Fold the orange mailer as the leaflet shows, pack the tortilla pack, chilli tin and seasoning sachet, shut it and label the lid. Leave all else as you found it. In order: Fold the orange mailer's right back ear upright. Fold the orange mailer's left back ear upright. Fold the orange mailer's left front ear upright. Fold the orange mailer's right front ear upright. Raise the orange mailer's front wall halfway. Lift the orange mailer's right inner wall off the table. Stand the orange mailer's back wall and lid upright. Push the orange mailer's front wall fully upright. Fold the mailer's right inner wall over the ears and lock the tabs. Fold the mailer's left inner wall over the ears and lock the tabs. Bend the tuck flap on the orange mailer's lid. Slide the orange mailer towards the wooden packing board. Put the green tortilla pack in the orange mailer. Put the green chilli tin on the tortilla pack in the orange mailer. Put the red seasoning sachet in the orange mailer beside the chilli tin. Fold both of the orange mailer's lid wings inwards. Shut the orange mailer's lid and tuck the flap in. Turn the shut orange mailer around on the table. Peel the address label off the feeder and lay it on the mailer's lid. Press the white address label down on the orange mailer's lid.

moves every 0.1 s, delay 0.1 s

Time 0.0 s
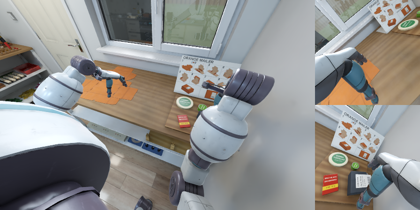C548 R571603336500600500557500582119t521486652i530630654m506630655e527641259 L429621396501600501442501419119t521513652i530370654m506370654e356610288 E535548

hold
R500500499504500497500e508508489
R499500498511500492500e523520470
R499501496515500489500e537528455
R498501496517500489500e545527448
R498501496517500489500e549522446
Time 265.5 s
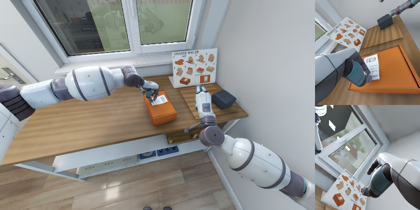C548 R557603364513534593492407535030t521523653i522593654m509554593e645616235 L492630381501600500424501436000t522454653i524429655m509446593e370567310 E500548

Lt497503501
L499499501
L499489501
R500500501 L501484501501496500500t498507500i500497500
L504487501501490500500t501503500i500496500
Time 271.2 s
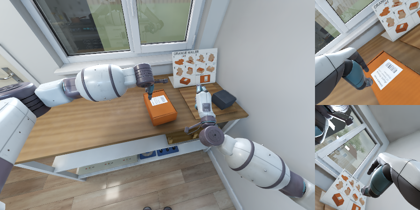C548 R556603364513534593492407535030t521523653i522593654m509554593e644617235 L481616381500600501511501401021t522471654i523413655m509446593e376569314 E500548

L454475497t500511500i499489500e465483475
L454477497t500510500i499490500e466484474
L455474497e467483472
L455475497e469483472
L455476497e471484471
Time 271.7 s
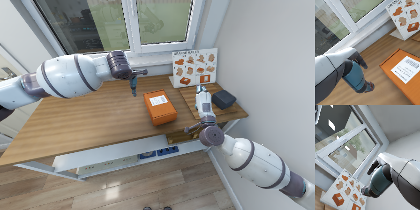C548 R556603364513534593492407535030t521523653i522593654m509554593e644617234 L460605379500600501511501401038t521482654i521402655m509446593e358560300 E500548

L464481498e479488477
L481490499
hold
hold
hold
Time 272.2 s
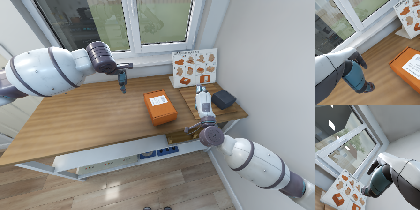C548 R556603364514534593492407535030t521523653i522593654m509554593e644617234 L451600379500600501511501401038t521482654i521402655m509446593e352557294 E500548

hold
hold
hold
hold
hold
hold
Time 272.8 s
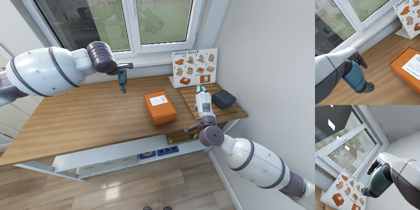C548 R556603364514534593492407535030t521523653i522593654m509554593e644617234 L451600379500600501511501401038t521482654i521402655m509446593e352557294 E500548

hold
hold
hold
hold
hold
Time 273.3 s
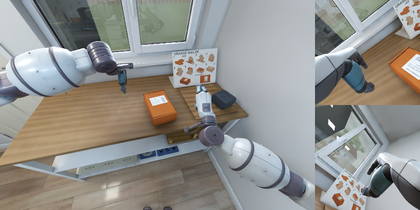C548 R556603364514534593492407535030t521523653i522593654m509554593e644617234 L451600379500600501511501401038t521482654i521402655m509446593e352557294 E500548

hold
hold
hold
hold
hold
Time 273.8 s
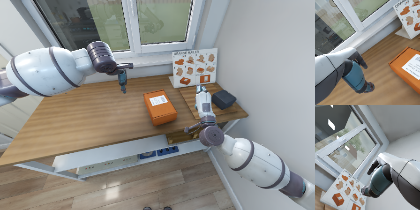C548 R556603364514534593492407535030t521523653i522593654m509554593e644617234 L451600379500600501511501401038t521482654i521402655m509446593e352557294 E500548

done
